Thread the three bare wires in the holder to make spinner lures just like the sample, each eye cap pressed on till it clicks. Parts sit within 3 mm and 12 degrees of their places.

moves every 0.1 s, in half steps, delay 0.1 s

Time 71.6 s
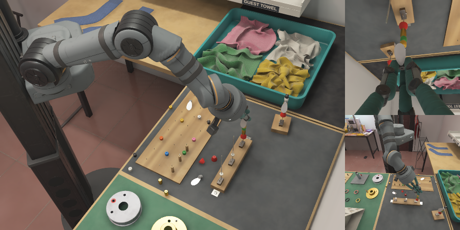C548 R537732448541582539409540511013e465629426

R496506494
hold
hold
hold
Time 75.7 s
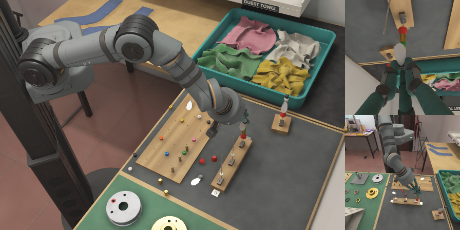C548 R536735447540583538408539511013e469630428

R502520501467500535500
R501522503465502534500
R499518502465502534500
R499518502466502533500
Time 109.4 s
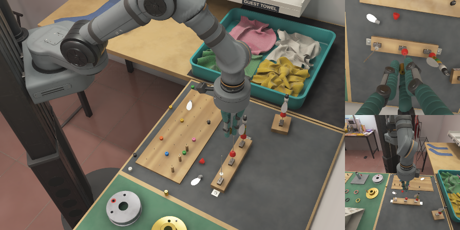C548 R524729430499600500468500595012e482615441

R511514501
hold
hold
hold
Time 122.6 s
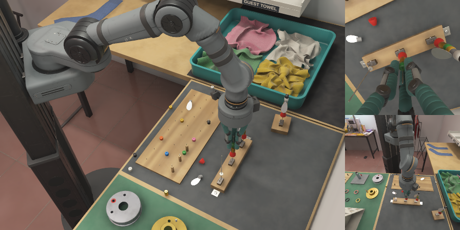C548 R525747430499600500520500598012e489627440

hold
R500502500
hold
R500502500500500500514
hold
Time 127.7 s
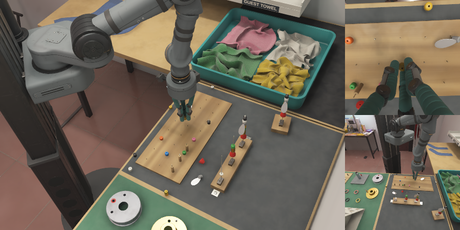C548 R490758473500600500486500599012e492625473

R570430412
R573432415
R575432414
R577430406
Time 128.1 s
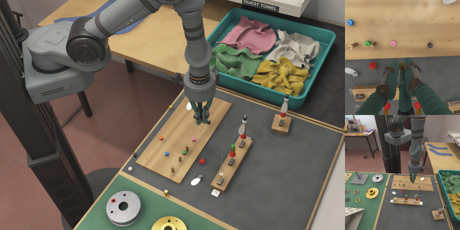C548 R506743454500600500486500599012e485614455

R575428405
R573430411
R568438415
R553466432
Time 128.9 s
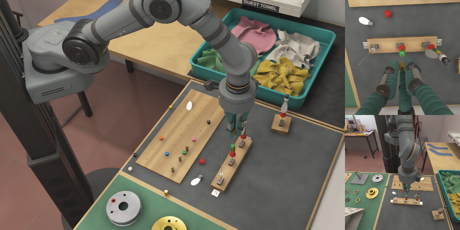C548 R526730430499600500486500599012e484617441

hold
hold
hold
hold
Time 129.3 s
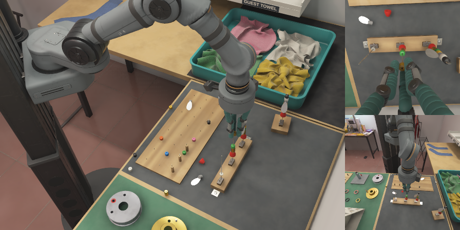C548 R526730430500600500486500599012e483616441

R499504502
R498510504
R499514502
R499512502
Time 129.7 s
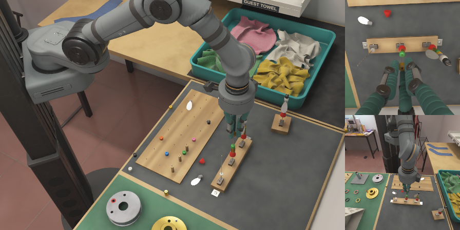C548 R526732430500600500486500599012e484617441

R500512500
R500512500
hold
hold
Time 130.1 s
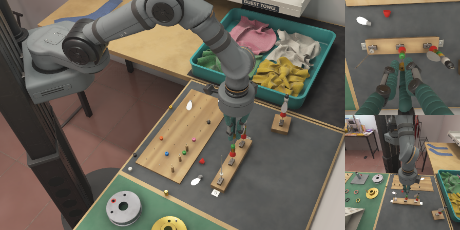C548 R526734430500600500486500599012e485619441

R499500502
hold
R500502500
R500512500
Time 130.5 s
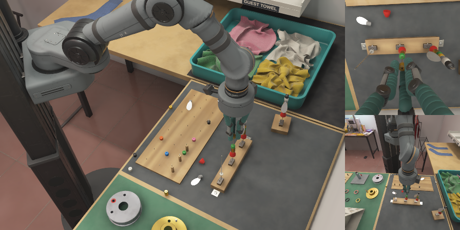C548 R525734430500600500486500599012e485619441

R498524499
R500534500
R501540503
R499534502
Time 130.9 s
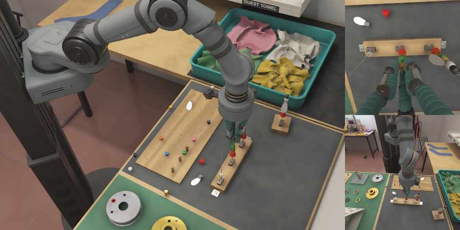C548 R525741430500600500486500599012e487623440

R499524502
R500512500
hold
hold
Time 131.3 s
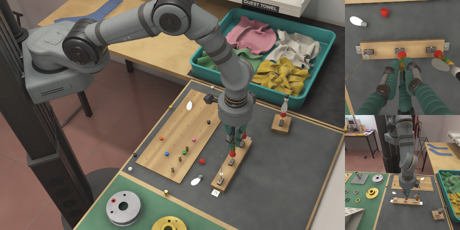C548 R525744430500600500486500599012e488625440

R500502500500500500516
hold
hold
R500500500
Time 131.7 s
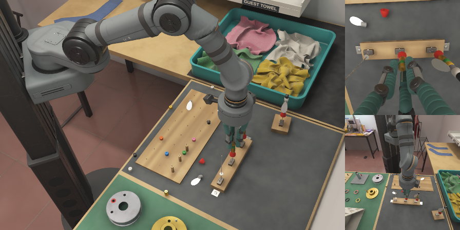C548 R525744430500600500486500599024e488625440

hold
hold
R500486500
R501456503
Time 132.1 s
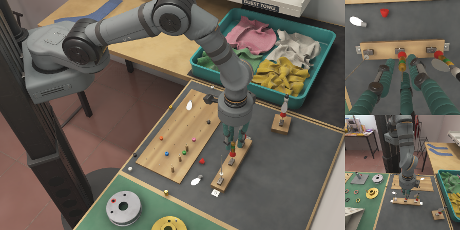C548 R525743430500600500486500599028e488624440

R496428513
R488410530
R478430554499504502500
R469482583496508503500
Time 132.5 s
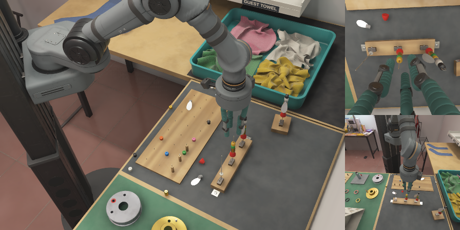C548 R523727436500600500487500599028e481611446

R462530604495512502500
R456554612495514502500
R449560609495514502500
R445560602495516502500
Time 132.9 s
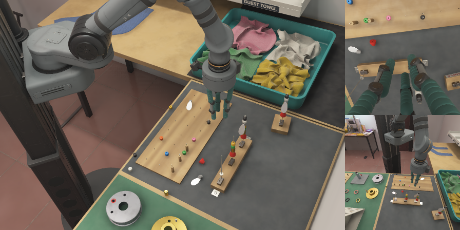C548 R513736459499600495496505600028e485611463

R448558602493516501500
R454556604493516501500
R455554605493518501500e502544597
R453550602494518499500e488544597
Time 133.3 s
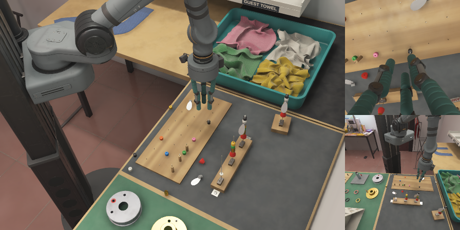C548 R503749481498599489508511599028e488619484

R454550593496516498500e487544594
R460552592497512501500e485550586
R470550579497510501500e486550573
R480542555e492540552
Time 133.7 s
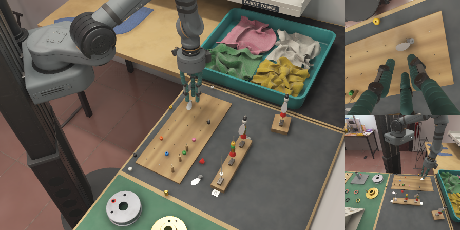C548 R494760501497599486517515597028e484629503

R490528529e498526526
R497512512e500510509
hold
hold
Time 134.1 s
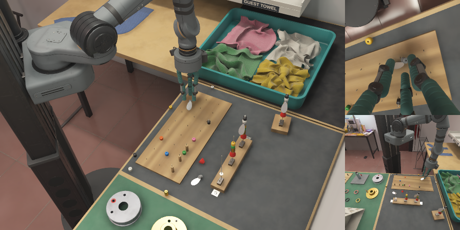C548 R492764505497599486518514597028e484633507

hold
R501502498
R503508499
R503512499
R502512501
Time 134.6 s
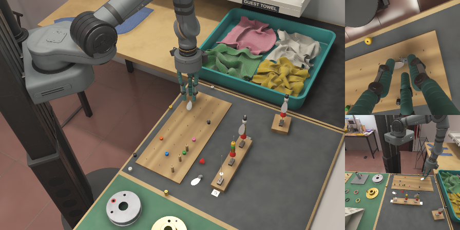C548 R493765504497599486518514597028e485634507

R502512501
R502512501
R500512500
R500512500
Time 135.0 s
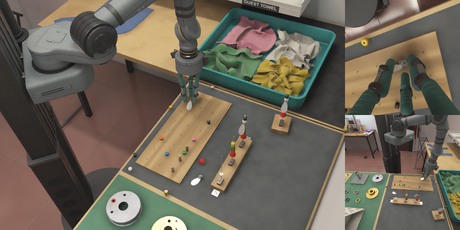C548 R493767505497599486518514597028e485637507

R500510500
R500510500
hold
hold
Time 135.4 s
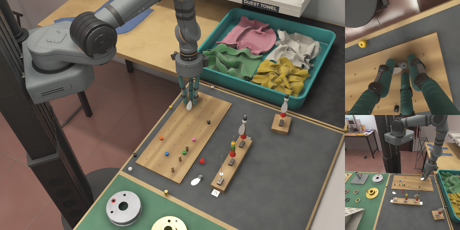C548 R493770505497599486518514597028e485639507

hold
hold
R500500500500500500472
hold
hold
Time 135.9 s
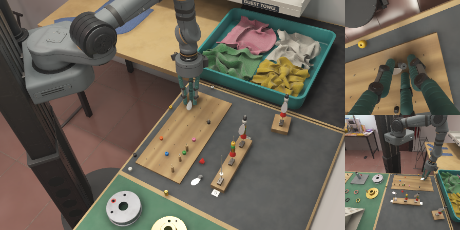C548 R493770505497599486518514597022e485639507

hold
hold
hold
hold
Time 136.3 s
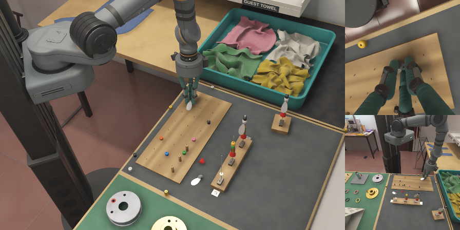C548 R493770505497599486518514597014e485639507

hold
hold
hold
hold
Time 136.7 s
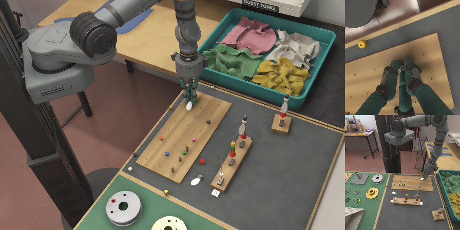C548 R493770505497599486518514597012e485639507

hold
R508472484502500496500
R518446464505502494500
R528434429509508491500
R535436401513512486500
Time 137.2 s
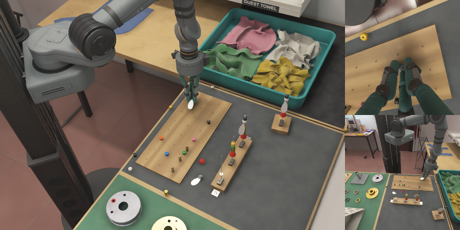C548 R496762500500599489519511598012e483629496

R540440391518514482500
R540442391520516481500
R542440396523518480500
R547440400524518478500
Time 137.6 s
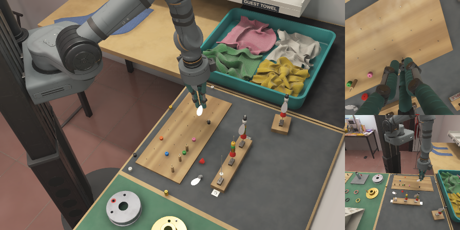C548 R505748476513599502531494595012e477618466

R546442396524516478500
R546444391526516479500
R546444393527516482500
R545444395523516485500
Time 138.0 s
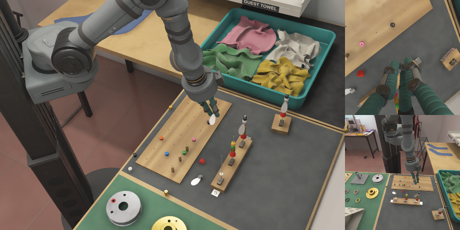C548 R515736454530594518539470587012e474609439

R543452399520512487500
R540464404516510490500
R528494429510506494500
R517520461504504495500
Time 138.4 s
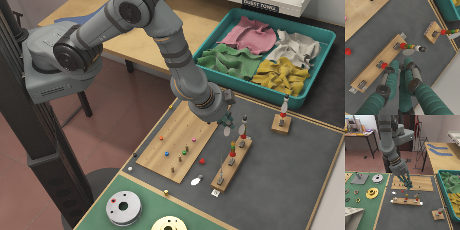C548 R524726433540587528543455578012e470611424

R509520487
hold
hold
hold
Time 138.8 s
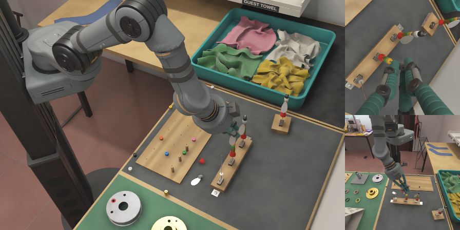C548 R525730430541586529544454577012e471613422

R500502500
R500506500
R498508499
R498510499
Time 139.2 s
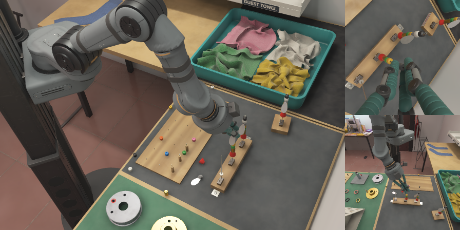C548 R525730430541587529543454577012e471614421

R498512499
R500512500
R500500500
hold
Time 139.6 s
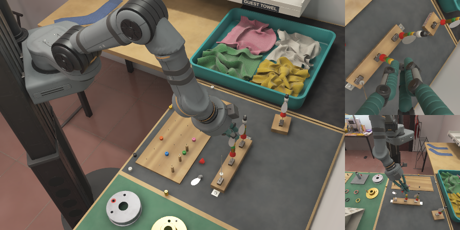C548 R525731429542586529543453577012e471615421

hold
hold
hold
hold
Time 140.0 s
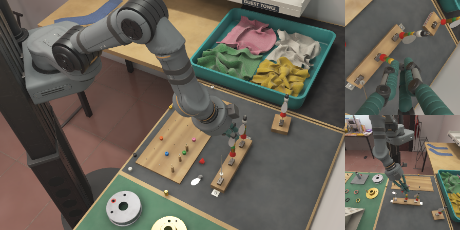C548 R525731430541587529544454577012e471615421

hold
R501502498
R499504497
hold
hold
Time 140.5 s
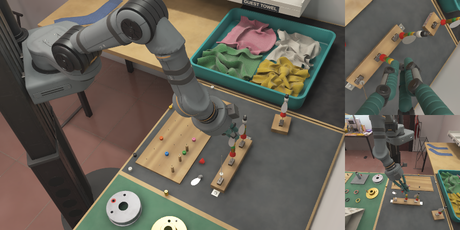C548 R525731429541586529543453577012e471615421

R499504497
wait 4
R497504496
hold
hold
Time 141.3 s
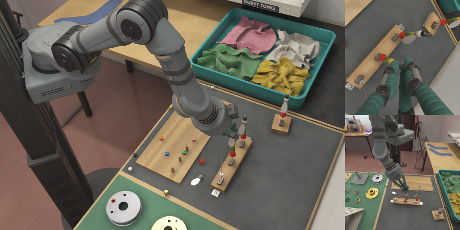C548 R525732429541586529543454577012e471615421

hold
hold
R499510497
R501522498497500501500
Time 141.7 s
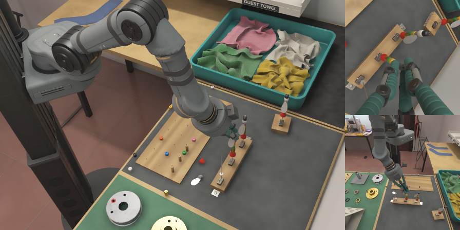C548 R525733429541586529543453577012e472616420

R501524498491500509500
R500518500483500516500
R500514500480502519500
R501516498478500518500
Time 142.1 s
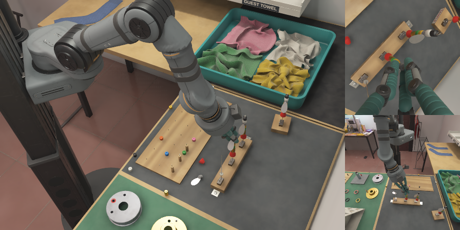C548 R525737430532593520547466581012e476616427

R501520498478500518500
R501520498480502517500
R499516497486502511500
R501500498500500500500
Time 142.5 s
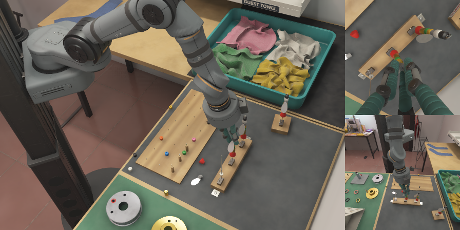C548 R525739430522597506550483585012e482616436

hold
hold
R498498499
hold
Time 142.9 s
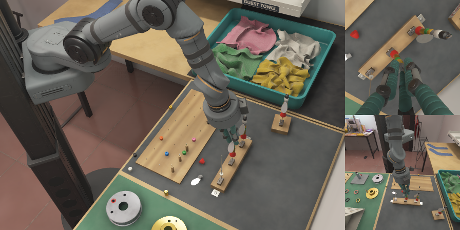C548 R525739430523597509550481584012e481616435

hold
hold
hold
hold
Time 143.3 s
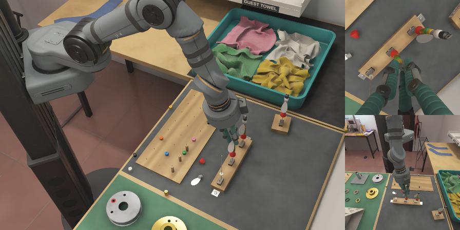C548 R525739430523597509550480584012e481616435

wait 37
R500504500
R500506500
R500506500
R498504499500500500500
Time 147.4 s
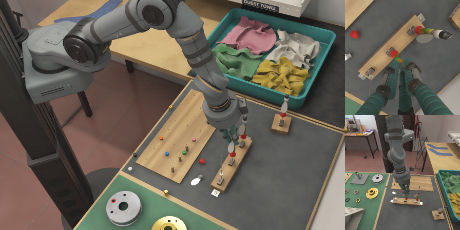C548 R525739430523597509550480584012e481616435

hold
hold
hold
hold
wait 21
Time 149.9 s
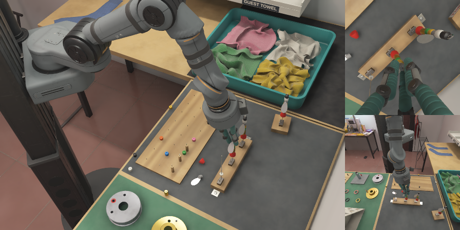C548 R525740430523597509550480584012e481617434

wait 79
R500500500500500500515
R500500500500500500514
hold
hold
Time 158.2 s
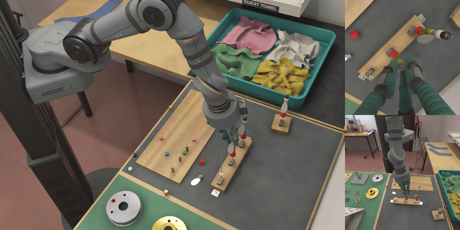C548 R525740430523597509550480584023e481617434

hold
R500500500
hold
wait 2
Re506500510
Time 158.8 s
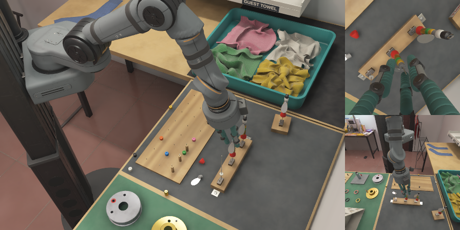C548 R525740430523597509550480584026e481617434

hold
R499496502
R489476499e489482514
R472458498501502503500e474464516
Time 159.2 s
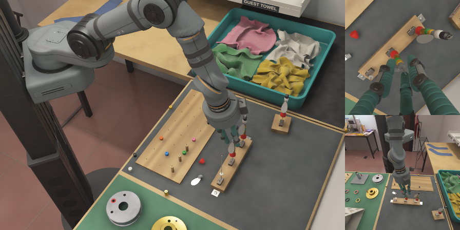C548 R524738429523597509550480584026e481615437

R435476506498508508500e471464508
R403506508497512514500
R390530502497516519500
R390544497497520521500
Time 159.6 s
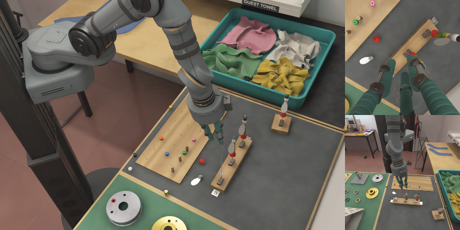C548 R507737430516599506558485580026e476609437

R394550499495520520500
R394548502495520520500
R402542505497518516500
R412536502497516512500
